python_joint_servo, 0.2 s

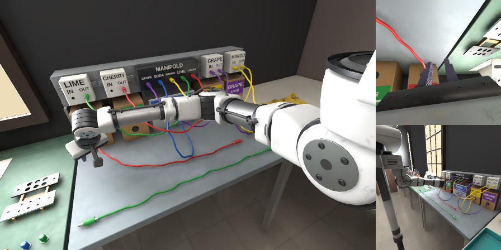R joints 8 76 -88 93 45 -75 62, 776 396 86, 52 25 -82, -44 90 -1, 29. Torso joints 645. Base. Camera 184 253 499, 77 -34 -54, -43 -90 -5
arm.servo_j([0.142, 1.330, -1.538, 1.627, 0.792, -1.306, 1.078])
arm.gripper.move(0.029)
torso.move(0.645)
base.move(0.000, 0.000, 0.000)

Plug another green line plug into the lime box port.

arm.servo_j([0.196, 1.333, -1.569, 1.765, 0.937, -1.236, 0.832])
torso.move(0.644)
